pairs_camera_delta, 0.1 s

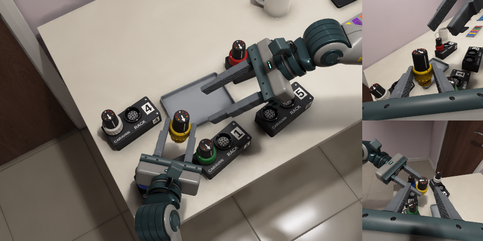R 65 -37 927, -79 42 45, -18 -86 48, 64. L -2 16 1003, 16 -68 71, 98 20 -3, 49. Camera 1095, -6 -42 -91

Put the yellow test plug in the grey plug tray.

R: position x=-21 y=+11 z=+14 rotation rx=-0.2 ry=-0.1 rz=+0.1 | L: position x=+0 y=+0 z=+0 grip=-10
